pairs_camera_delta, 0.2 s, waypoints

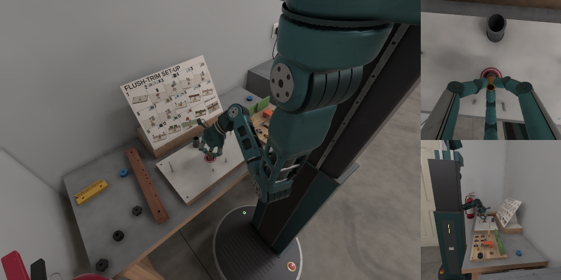R 1 51 850, -13 58 80, 96 -12 24, 12, tips 0 -15 152, 13 7 152, -12 7 152. Base. Camera 709, -5 -69 -72

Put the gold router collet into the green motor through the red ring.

position x=+0 y=+2 z=+2 rotation rx=+0.3 ry=-0.1 rz=+0.1 grip=-12 thumb thumb_x=+0 thumb_y=+8 thumb_z=-4 index index_x=-9 index_y=-6 index_z=-5 middle middle_x=+10 middle_y=-7 middle_z=-6 | base forward=+0 left=+0 turn_left=+0.0
